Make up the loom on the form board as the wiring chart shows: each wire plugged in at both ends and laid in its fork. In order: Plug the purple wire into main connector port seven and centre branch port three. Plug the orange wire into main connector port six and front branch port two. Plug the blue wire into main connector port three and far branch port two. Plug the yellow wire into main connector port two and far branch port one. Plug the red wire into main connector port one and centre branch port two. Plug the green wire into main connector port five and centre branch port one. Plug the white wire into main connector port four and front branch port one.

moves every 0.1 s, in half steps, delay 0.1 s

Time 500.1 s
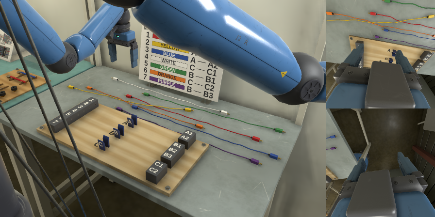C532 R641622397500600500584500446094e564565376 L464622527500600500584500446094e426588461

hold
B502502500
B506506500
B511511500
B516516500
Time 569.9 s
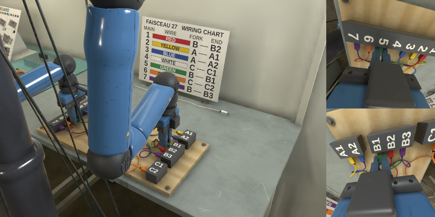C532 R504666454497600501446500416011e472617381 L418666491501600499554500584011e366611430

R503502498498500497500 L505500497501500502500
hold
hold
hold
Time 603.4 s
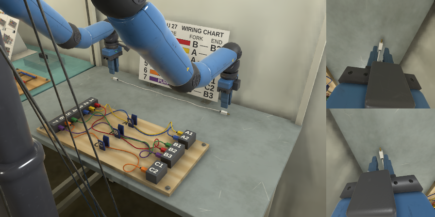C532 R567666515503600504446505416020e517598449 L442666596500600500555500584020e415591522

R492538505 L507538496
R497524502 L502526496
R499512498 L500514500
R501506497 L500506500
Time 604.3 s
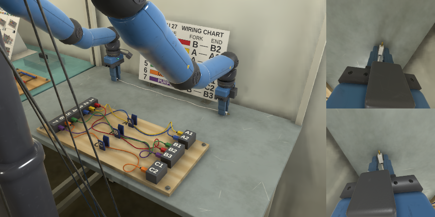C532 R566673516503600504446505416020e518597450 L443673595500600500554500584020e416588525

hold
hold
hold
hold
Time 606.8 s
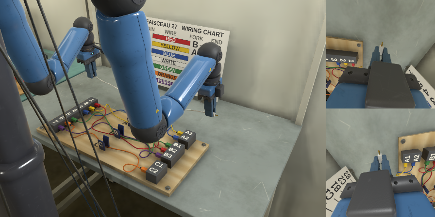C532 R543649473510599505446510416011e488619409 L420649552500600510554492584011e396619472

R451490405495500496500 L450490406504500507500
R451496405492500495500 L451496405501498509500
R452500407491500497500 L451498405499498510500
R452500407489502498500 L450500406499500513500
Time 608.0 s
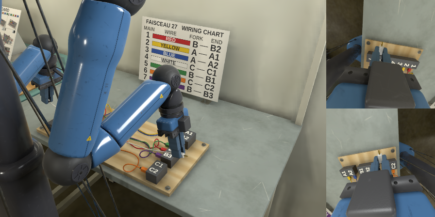C532 R513647417515598485446496416011e452608369 L392648496479597509554504584011e374608419

R452518526506500506500 L555518486495500489500
R444508536510500508500 L579510501496498486500
R439502539510500508500 L592504510496498486500
R437502543510500508500 L599500513497500485500
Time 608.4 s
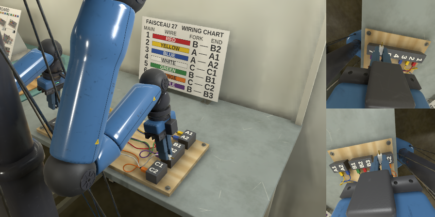C532 R503650421513599488446497416011e460606358 L403651492485599506554503584011e367609424

R440512541510500508500 L596510512496500486500
R448526533508502509500 L583524511495500489500
R465544523508502509500 L558544508495500489500
R481560512508500509500 L527560504496500491500
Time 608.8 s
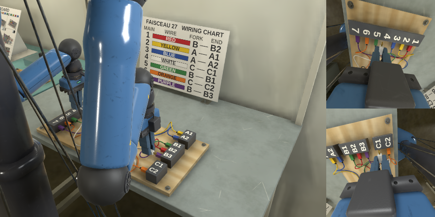C532 R491653429508600494446499416011e476606354 L423654495494600503554500584011e370615440

R492554503506500510500 L506556501497500492500
R497536499505500508500 L500540500497500495500
R500520500 L498520501498500497500
R504508500 L496506505
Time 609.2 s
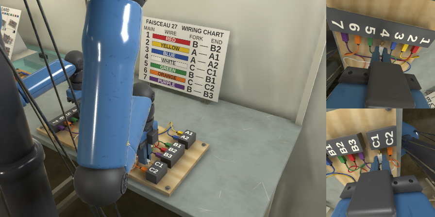C532 R488664431501600499446499416011e473605353 L426665495499600500554500584011e370615439

R506500498
hold
hold
hold
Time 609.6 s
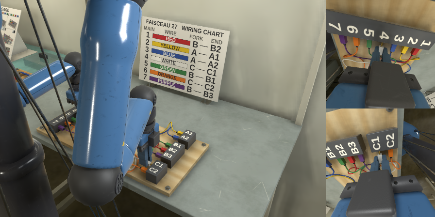C532 R489665431500600499446500416011e472605353 L426666496500600500554500584011e371615438

R500500500
R503502501 L497500499
R504502500499500498500 L496500500
R505500497 L493500504
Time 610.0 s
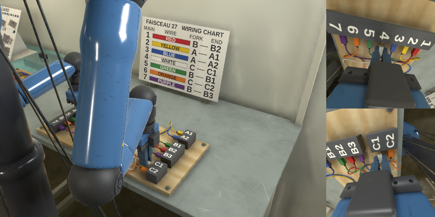C532 R489666430501600499446500416011e471605353 L425666496500600500554500584011e371615438

R508500495 L492500505
R508500495 L490500506
R510500494 L489500505
R512500492 L490500506
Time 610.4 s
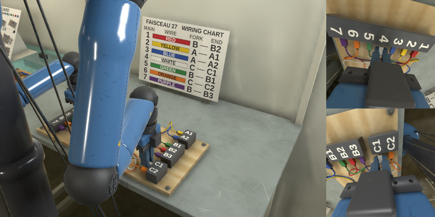C532 R490666430501600499446500416011e468605353 L424666497501600500554500584011e371615436

R512500492 L488500508
R513500491 L487500509
R513500491 L485500510
hold
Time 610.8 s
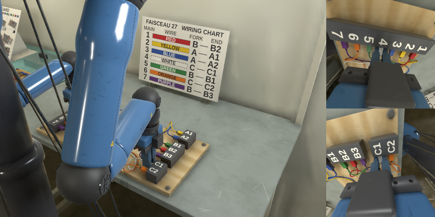C532 R492666429500600500446500416011e465605354 L422666498501600500555500584011e372615436

hold
R502500496498500497510 L497500502502500503510
R499500498500500496509 L499500498502498503509
R498500501
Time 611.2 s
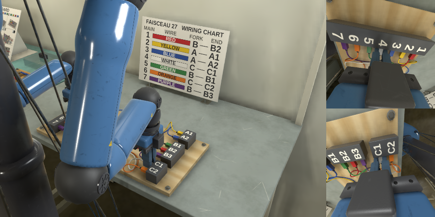C532 R492666429501600500446500416011e466604353 L422666498501600500554500584011e372615436

R498500501499500498500 L499500498
hold
hold
hold
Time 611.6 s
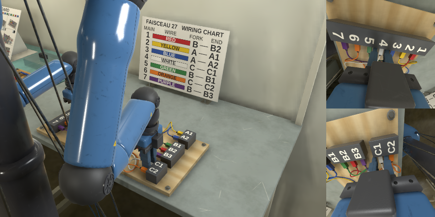C532 R492666429502600499446500416020e467604353 L422666498500600500554500584020e372615436

hold
hold
hold
L501498502
hold
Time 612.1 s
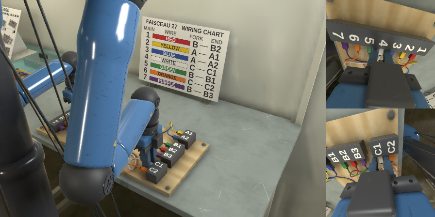C532 R492666429502600499446500416020e467604353 L422666498500600500554500584020e372615436

hold
R502500499
hold
R500496500 L502498499
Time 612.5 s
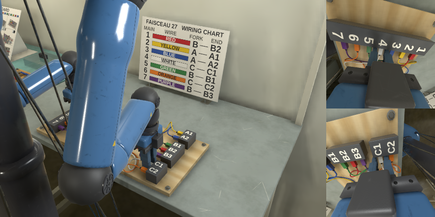C532 R492666429502600499446500416020e467604353 L422666498500600500554500584020e372615436

R500482500498500497500 L500482500501500502500
R503466501497500495500 L498464501502500503500
R510450501497500495500 L493448504503500505500
R521442499497500495500 L485442510503500505500
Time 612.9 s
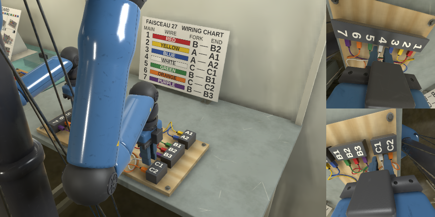C532 R492660429504600498446500416020e469605353 L422660498498600501554500584020e372615437

R544454498497500495500 L468454521503500505500
R565470498496500493500 L452470533505500504500
R582480495494500494500 L440480541505500504500
R589482495494500494500 L434484542504500507500
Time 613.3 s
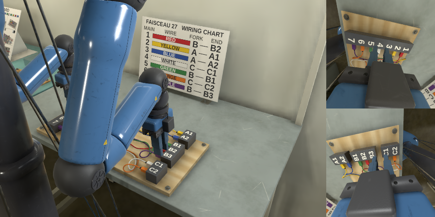C532 R504651428508600495446501416020e462608360 L414651504496600505554498584020e376615436

R585486495496500493500 L439486539504500507500
R572490497496500493500 L451488531504500507500
R550492496496500493500 L465492523504500507500
R531494497496500493500 L476494515503500505500
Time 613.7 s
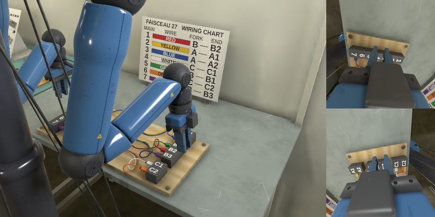C532 R521648427513599492446500416020e459614379 L401648512491599508554498584020e384616435

R513496499 L488498508502500503500
R504498500
L500500500
hold
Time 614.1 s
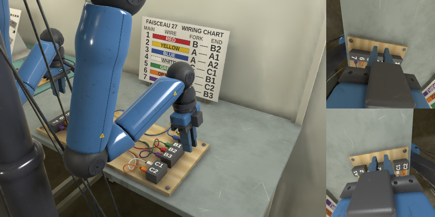C532 R523648427514599491446500416020e459615380 L399648513490599509554498584020e384616435

hold
hold
hold
hold
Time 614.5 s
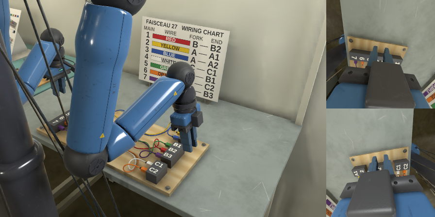C532 R523648427514599491446500416020e459615380 L400648513489599509554498584020e384616435

hold
hold
hold
hold
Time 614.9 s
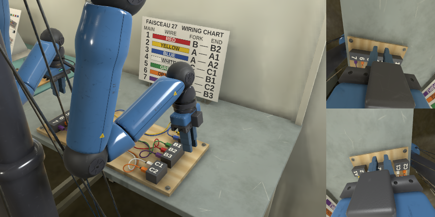C532 R523648427515599491446500416020e459615380 L399648513489599509554498584020e384616435

done
